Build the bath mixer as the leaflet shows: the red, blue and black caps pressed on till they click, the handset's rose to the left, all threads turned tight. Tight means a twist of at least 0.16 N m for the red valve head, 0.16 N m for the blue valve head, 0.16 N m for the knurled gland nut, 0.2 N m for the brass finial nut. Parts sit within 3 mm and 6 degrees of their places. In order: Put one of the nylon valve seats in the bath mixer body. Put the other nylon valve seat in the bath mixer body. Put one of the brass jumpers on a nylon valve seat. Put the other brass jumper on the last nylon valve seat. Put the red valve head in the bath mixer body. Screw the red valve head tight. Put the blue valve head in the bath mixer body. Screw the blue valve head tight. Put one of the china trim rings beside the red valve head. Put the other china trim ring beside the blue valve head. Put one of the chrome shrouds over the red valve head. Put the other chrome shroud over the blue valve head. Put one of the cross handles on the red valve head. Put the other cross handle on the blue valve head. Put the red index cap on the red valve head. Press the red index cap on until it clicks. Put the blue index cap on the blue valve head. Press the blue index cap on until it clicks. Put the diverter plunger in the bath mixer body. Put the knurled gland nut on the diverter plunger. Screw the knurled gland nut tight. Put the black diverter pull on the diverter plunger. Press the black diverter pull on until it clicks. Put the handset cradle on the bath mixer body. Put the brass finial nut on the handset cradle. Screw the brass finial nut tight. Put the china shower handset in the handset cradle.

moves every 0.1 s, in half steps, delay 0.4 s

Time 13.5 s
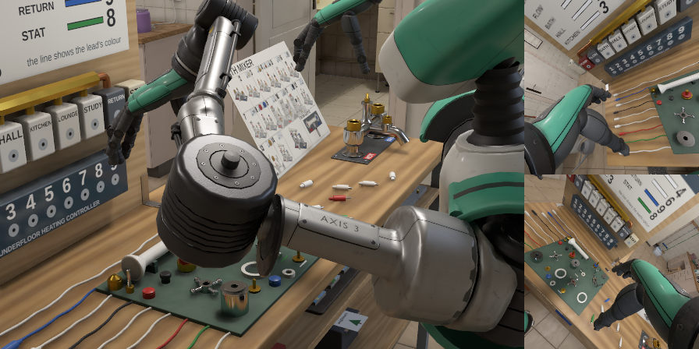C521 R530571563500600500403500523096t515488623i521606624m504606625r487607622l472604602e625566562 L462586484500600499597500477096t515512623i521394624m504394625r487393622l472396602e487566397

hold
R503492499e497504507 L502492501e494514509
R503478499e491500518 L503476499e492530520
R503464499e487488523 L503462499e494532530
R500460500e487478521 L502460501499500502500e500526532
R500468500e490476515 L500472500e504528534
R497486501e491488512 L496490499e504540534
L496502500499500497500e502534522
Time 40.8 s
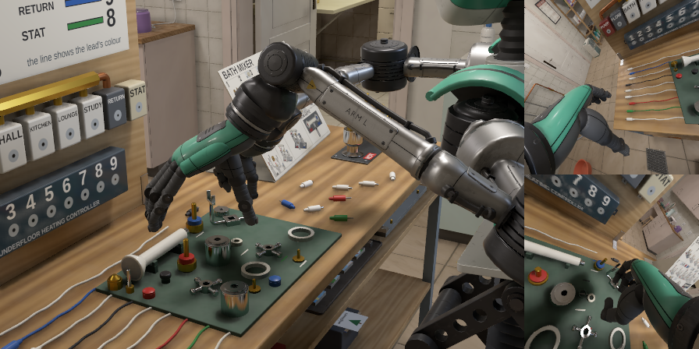C521 R485636565500600500434500575019t517523607i517571608m506543574r490540566l478539559e561582608 L479596454500600500600500498096t515512623i521394624m504394625r487393622l472396602e568580407

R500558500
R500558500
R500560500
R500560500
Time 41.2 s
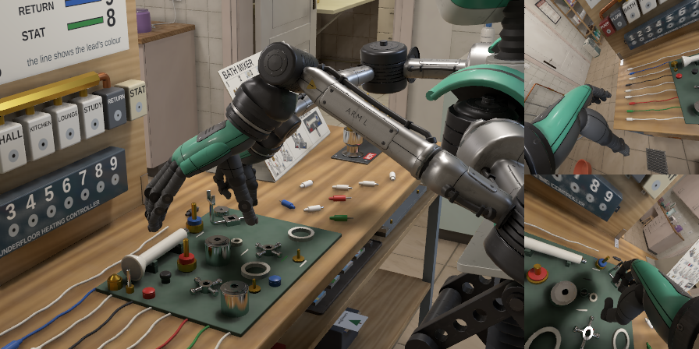C521 R485644566500600500434500575019t517523607i517571608m506543574r490540566l478539559e560584608 L479596454500600500600500498096t515512623i521394624m504394625r487393622l472396602e568580407

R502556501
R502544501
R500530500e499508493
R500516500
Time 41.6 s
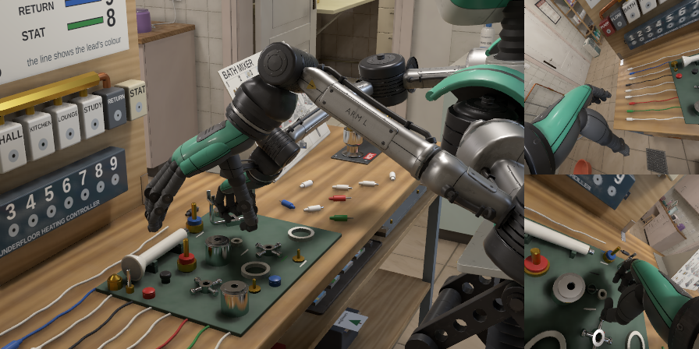C521 R485658566500600500434500575019t517523607i517571608m506543574r490540566l478539559e560591606 L479596454500600500600500498096t515512623i521394624m504394625r487393622l472396602e568579407

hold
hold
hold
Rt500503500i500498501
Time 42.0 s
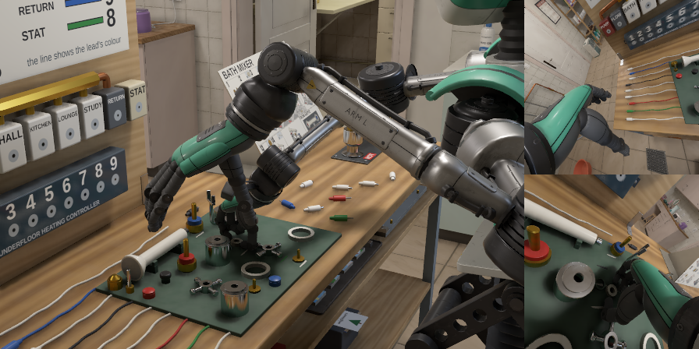C521 R485663566500600500434500575019t517523607i517570607m506543574r490540566l478539559e560593605 L479596454500600500600500498096t515512623i521394624m504394625r487393622l472396602e568579407

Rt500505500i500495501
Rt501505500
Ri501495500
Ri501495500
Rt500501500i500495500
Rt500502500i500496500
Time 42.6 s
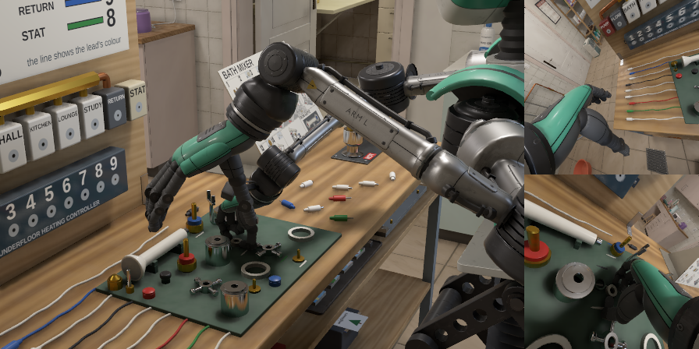C521 R485663566500600500434500575013t517527607i517567608m506543574r490540566l478539559e561593605 L479596454500600500600500498096t515512623i521394624m504394625r487393622l472396602e568579406

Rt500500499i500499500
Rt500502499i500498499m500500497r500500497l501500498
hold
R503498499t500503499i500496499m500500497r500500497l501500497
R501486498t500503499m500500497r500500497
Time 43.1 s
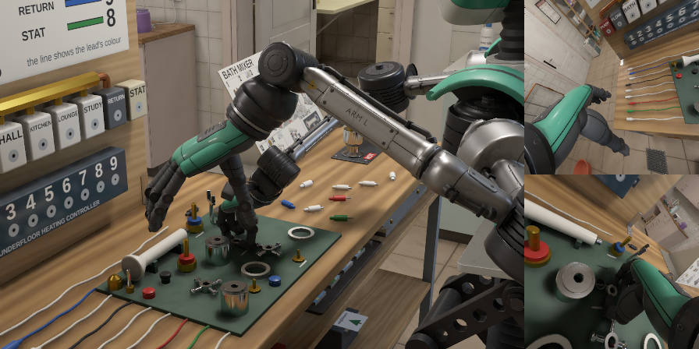C521 R485663566500600500434500575009t517529606i518562607m506543573r490540565l479539559e561593605 L479596454500600500600500498096t515512623i521394624m504394625r487393622l472396602e568579406

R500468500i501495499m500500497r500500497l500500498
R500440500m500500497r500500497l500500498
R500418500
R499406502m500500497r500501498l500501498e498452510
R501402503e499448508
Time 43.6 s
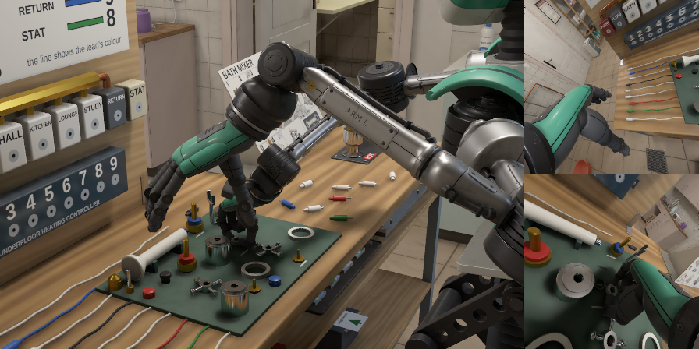C521 R485660566500600500434500575008t517530606i518563608m506543569r490540561l479539555e561592606 L479596454500600500600500498096t515512623i521394624m504394625r487393622l472396602e568579406

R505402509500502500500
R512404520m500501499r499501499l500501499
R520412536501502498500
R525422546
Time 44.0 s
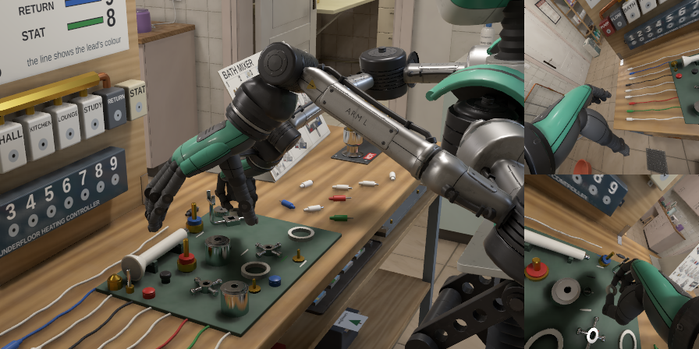C521 R485641566500600500434500575008t518530606i518563608m506543566r491541559l479540553e561583608 L479596454500600500600500498096t515512623i521394624m504394625r487393622l472396602e568579406

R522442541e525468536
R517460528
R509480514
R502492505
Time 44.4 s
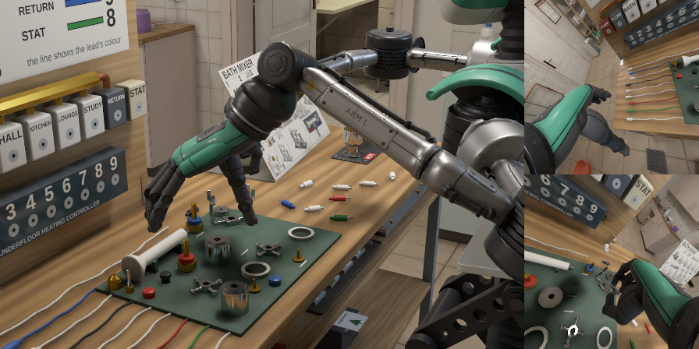C521 R489621573500600500435500576008t518530606i518563608m506544565r490541558l478541552e564575615 L479596454500600500600500498096t515512623i521394624m504394625r487393622l472396602e568579406

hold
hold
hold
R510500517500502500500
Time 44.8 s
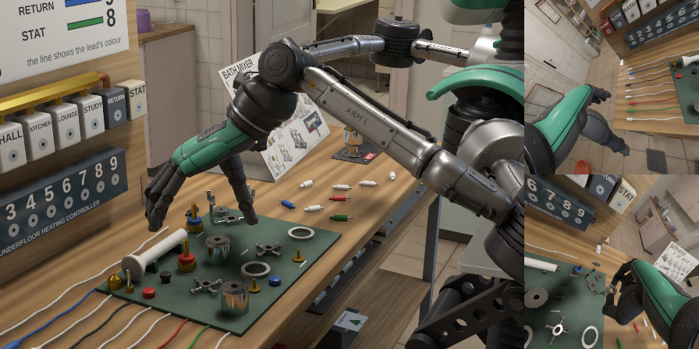C521 R491616576500600500435500576008t518530606i518563608m506544565r490541558l478541552e567572618 L479596454500600500600500498096t515512623i521394624m504394625r487393622l472396602e568579407

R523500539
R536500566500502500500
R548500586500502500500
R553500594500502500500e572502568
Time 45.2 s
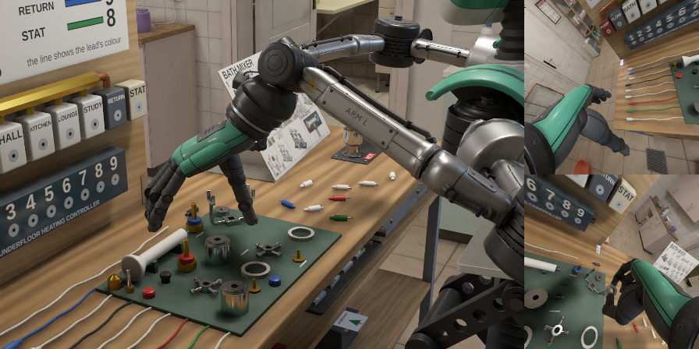C521 R492616579500600500436500577008t518530606i518563608m506544565r490541558l478541552e568572619 L479596454500600500600500498096t515512623i521394624m504394625r487393622l472396602e568579407

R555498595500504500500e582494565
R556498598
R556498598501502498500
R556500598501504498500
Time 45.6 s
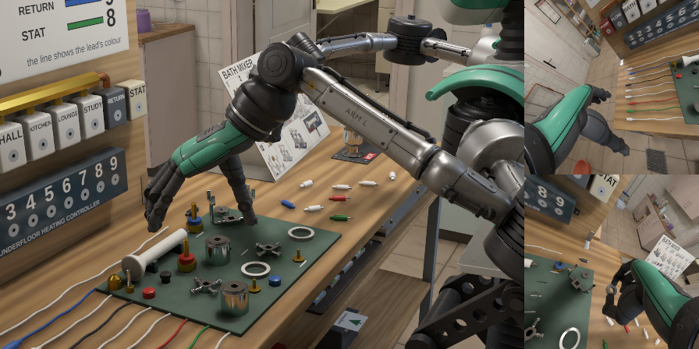C521 R501616595500600500437500577008t518530606i518563608m506544565r490541558l478541552e580573633 L479596454500600500600500498096t515512623i521394624m504394625r487393622l472396602e568579407

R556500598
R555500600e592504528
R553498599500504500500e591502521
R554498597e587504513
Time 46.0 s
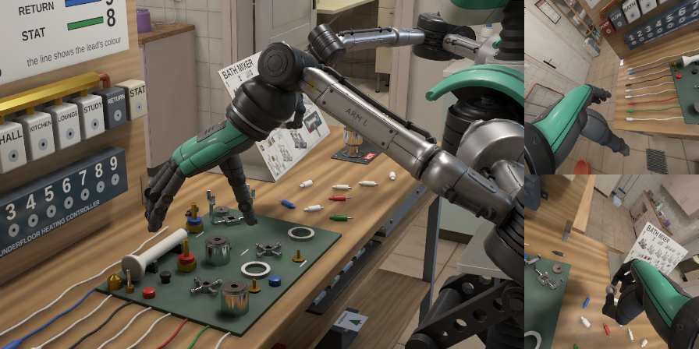C521 R515616618500600500439499579008t518530606i518563608m506544565r490541558l478541552e599574644 L479596454500600500600500498096t515512623i521394624m504394625r487393622l472396602e568580406

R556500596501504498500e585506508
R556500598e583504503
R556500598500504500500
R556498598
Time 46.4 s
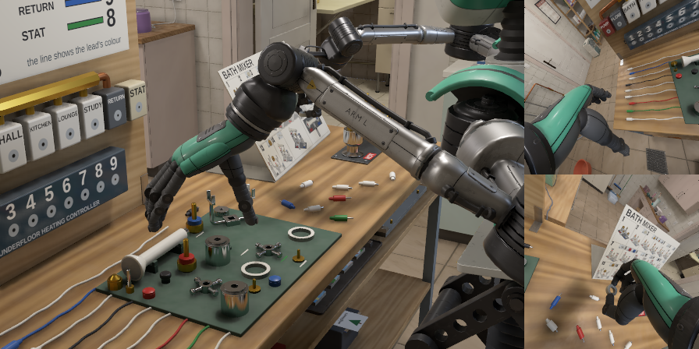C521 R525616637500600500440500580008t518530606i518563608m506544565r490541558l478541552e619575649 L479596454500600500600500498096t515512623i521394624m504394625r487393622l472396602e568579406

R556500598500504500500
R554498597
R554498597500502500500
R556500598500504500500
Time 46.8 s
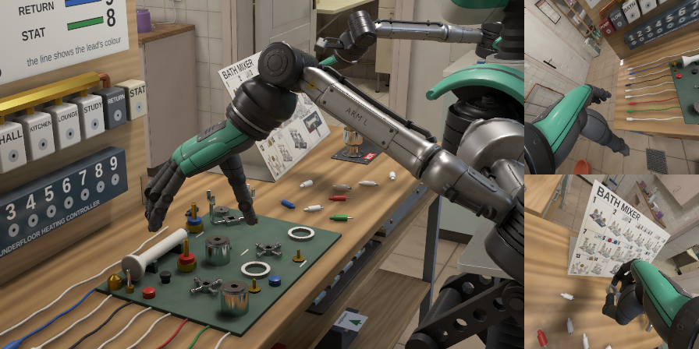C521 R539616661500600500442500582008t518530606i518563608m506544565r490541558l478541552e636576649 L479596454500600500600500498096t515512623i521394624m504394625r487393622l472396602e568579406

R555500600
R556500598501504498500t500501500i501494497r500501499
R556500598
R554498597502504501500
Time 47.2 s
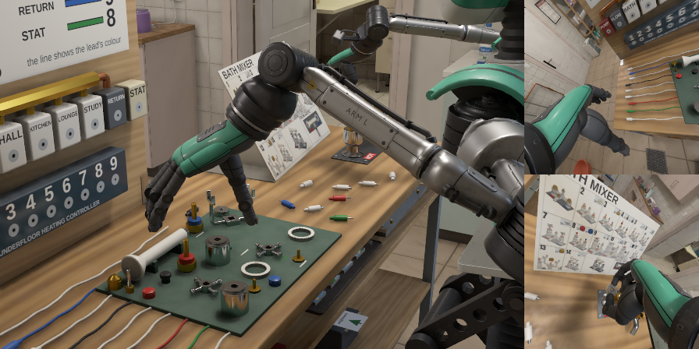C521 R549616679500600500444500583008t518530606i518563608m506544565r490541558l478541552e647578647 L479596454500600500600500498096t515512623i521394624m504394625r487393622l472396602e568579406

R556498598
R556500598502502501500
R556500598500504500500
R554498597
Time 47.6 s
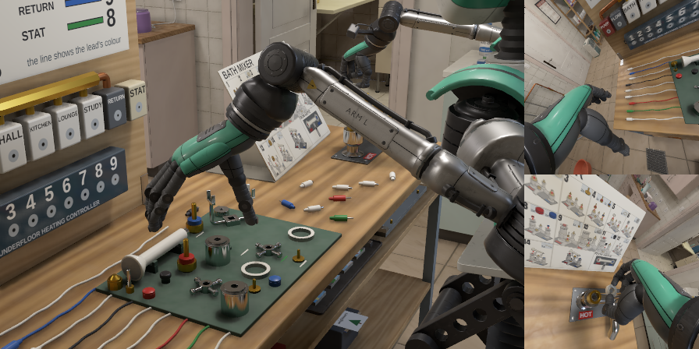C521 R563615703500600500446500584009t518529607i518562608m506544565r490542557l478541552e651578645 L479596454500600500600500498096t515512623i521394624m504394625r487393622l472396602e568579406

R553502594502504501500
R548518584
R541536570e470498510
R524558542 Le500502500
